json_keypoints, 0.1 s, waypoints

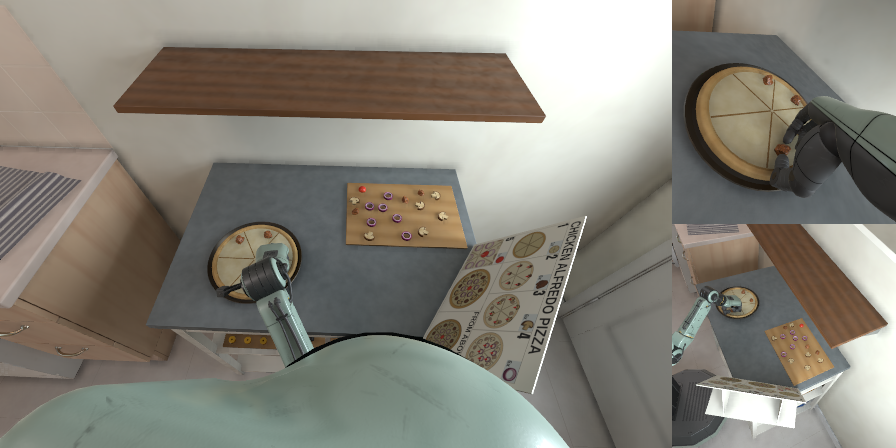R 354 354 14, 0 0 -100, 83 55 0, 12, tips 22 34 129, 24 76 131, 8 52 85, -13 49 75. Base. Head 26 54. Camera 96 32 772, 53 26 -81, 44 -90 0
{"arm": {"points": [354.2, 354.7, 133.9, 340.7, 345.6, 13.9, 367.0, 363.1, 13.8], "thumb": [21.9, 33.5, 128.5], "index": [23.8, 75.8, 131.2], "middle": [8.2, 52.4, 84.6], "ring": [-13.5, 49.0, 75.3]}, "base": [0.0, 0.0, 0.000], "head": [0.455, 0.937]}

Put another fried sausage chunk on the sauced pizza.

{"arm": {"points": [354.2, 354.7, 141.3, 341.0, 345.9, 21.3, 366.7, 362.9, 21.2], "thumb": [22.0, 34.8, 128.6], "index": [23.3, 77.4, 131.2], "middle": [8.2, 52.4, 88.2], "ring": [-13.5, 48.0, 79.4]}, "base": [1.1, 0.0, 0.000], "head": [0.450, 0.937]}
